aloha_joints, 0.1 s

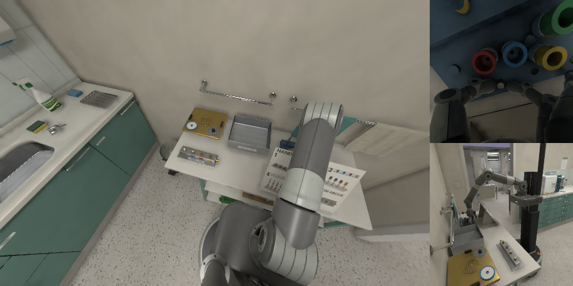R joints 2 63 -24 86 23 46 57, 636 -199 13, 0 0 -100, -36 -93 0, 22, tips 0 -24 157, 30 124 157, 0 21 160, -30 124 157. Torso joints 846. Base. Camera 8 180 904, 54 19 -82, 33 -95 0
[0.035, 1.102, -0.427, 1.492, 0.408, 0.796, 0.996, 0.14, 0.000, -0.024, 0.157, 0.030, 0.124, 0.157, 0.000, 0.021, 0.160, -0.030, 0.124, 0.157, 0.846, 0.000, 0.000, 0.000]

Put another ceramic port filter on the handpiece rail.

[0.036, 1.106, -0.426, 1.487, 0.409, 0.796, 0.997, 0.11, 0.000, -0.020, 0.158, 0.030, 0.124, 0.157, 0.000, 0.017, 0.161, -0.030, 0.124, 0.157, 0.846, 0.000, 0.000, 0.000]
